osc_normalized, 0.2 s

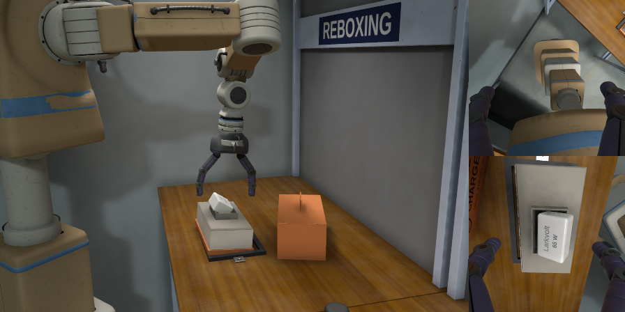R 320 -339 127, -8 7 -99, -76 64 11, 114, tips 0 -66 147, 0 65 147. L 266 100 424, 0 0 -100, 0 -100 0, 126, tips 0 75 146, 0 -74 147. Base. Camera -473 -967 459, 77 59 -24, 60 -80 -2

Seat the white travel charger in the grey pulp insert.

[-0.008, 0.002, -0.051, 0.000, 0.000, 0.000, -0.80, 0.000, 0.000, 0.000, 0.000, 0.000, 0.000, 0.000, 0.000, 0.000, 0.000, 0.000, 0.000, -1.00, 0.000, 0.000, 0.000, 0.000, 0.000, 0.000, 0.000, 0.000, 0.000]
